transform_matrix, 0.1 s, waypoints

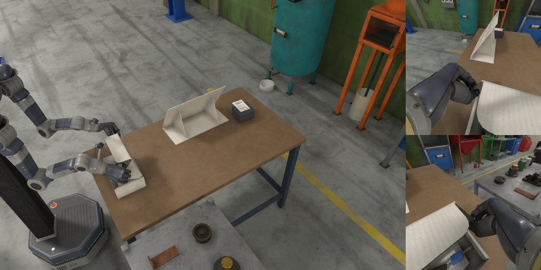R 553 -344 980, 41 40 -82, 70 -72 0, 1, tips 17 41 123, 21 58 125, 4 55 123, -12 51 120, -28 55 110. L 549 -78 991, 42 -41 -81, -69 -72 0, 0, tips 16 -36 123, 19 -49 124, 5 -49 123, -12 -49 121, -27 -50 109. Base. Camera 640 -1421 2186, 21 69 -69, 94 -33 -4
right matrix: 0.584 0.698 0.414 0.553 0.571 -0.716 0.401 -0.344 0.577 0.002 -0.817 0.980; gripper: 0.001; thumb: 0.017 0.041 0.123; index: 0.021 0.058 0.125; middle: 0.004 0.055 0.123; ring: -0.012 0.051 0.120; little: -0.028 0.055 0.110
left matrix: 0.580 -0.695 0.425 0.549 -0.563 -0.719 -0.407 -0.078 0.588 -0.003 -0.809 0.991; gripper: 0.000; thumb: 0.016 -0.036 0.123; index: 0.019 -0.049 0.124; middle: 0.005 -0.049 0.123; ring: -0.012 -0.049 0.121; little: -0.027 -0.050 0.109
base: 0.000 0.000 0.000

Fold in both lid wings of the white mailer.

right matrix: 0.580 0.705 0.409 0.554 0.576 -0.709 0.406 -0.342 0.576 0.001 -0.818 0.979; gripper: 0.006; thumb: 0.016 0.038 0.123; index: 0.021 0.062 0.125; middle: 0.004 0.059 0.123; ring: -0.012 0.056 0.120; little: -0.028 0.060 0.110
left matrix: 0.591 -0.693 0.413 0.550 -0.567 -0.721 -0.398 -0.075 0.574 0.001 -0.819 0.980; thumb: 0.018 -0.061 0.113; index: 0.020 -0.039 0.119; middle: 0.005 -0.046 0.122; ring: -0.012 -0.047 0.120
base: 0.000 -0.001 0.000
